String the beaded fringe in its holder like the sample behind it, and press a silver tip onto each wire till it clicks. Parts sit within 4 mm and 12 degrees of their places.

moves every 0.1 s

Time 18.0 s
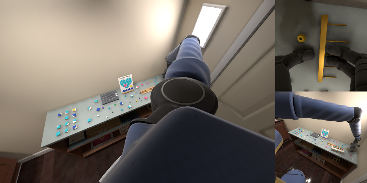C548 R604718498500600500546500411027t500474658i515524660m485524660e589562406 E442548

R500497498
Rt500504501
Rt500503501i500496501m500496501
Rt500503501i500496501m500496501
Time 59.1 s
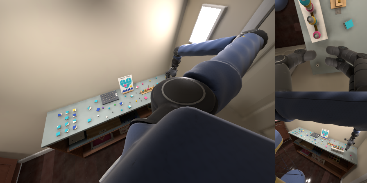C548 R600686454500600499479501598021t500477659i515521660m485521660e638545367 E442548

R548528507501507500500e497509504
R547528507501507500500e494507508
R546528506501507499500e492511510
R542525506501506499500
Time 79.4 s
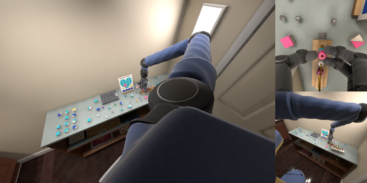C548 R521706441500600500458500591014t500480659i515516661m485516660e599556401 E442548

R493483491501499500500t500495500i500507500m500506500
R483482479500497500500m500506500
R472486467500495500500m500504500
R464494460500494500500i500502499
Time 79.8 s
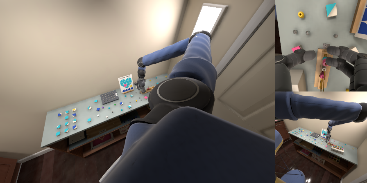C548 R512700432500600500453500588024t500476659i515522661m485522660e599555401 E442548

R461501456500494500500
R460503455500493500500e472509515
R461504455499493500500
R460503455499493500500
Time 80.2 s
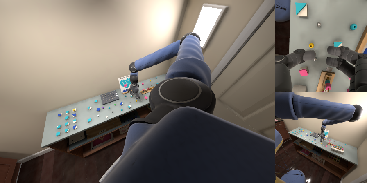C548 R494703412500600500444500583025t500476659i515523660m485523660e589559407 E442548

R461504454500493500500
R460503455500493500500
R461504455499493500500e458513513
R462504456499493500500e456512512
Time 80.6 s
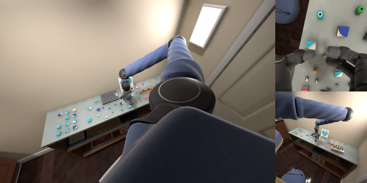C548 R477705393500600500436500576025t500476659i515523660m485523660e571566413 E442548

R463503458500494500500e457514510
R469506464500495500500e462515507
R476508470500496500500e468512505
R485509480500497501500e478508502
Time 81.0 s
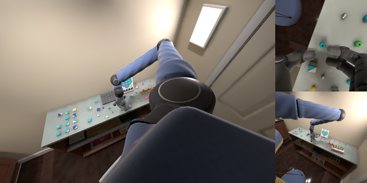C548 R464709379500600500430500572025t500476659i515523660m485523660e553572417 E442548

R491508488e487507500
R497504495
R499500498
hold
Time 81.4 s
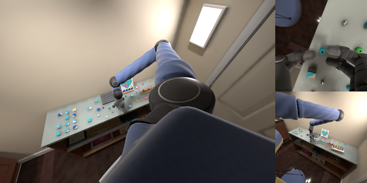C548 R463711378500600500430500571025t500476659i515523660m485523660e550573417 E442548

hold
R501507499
R502516500
R503517500
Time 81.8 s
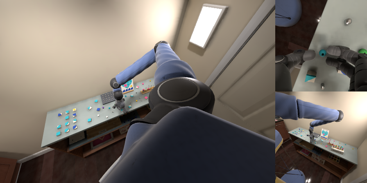C548 R463716378500600500430500571025t500476659i515523660m485523660e549575417 E442548

R502512500500500500500
R501505499
hold
hold
Rt500506500i500495500m500495500
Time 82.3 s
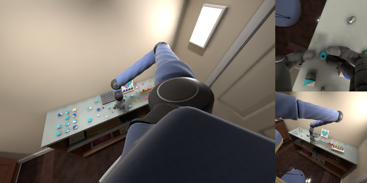C548 R463718378500600500430500571024t500476659i515523660m485523660e549577417 E442548

hold
Rm500495500
Rt500503500i500495500m500495500
R500499499t500502500m500495500
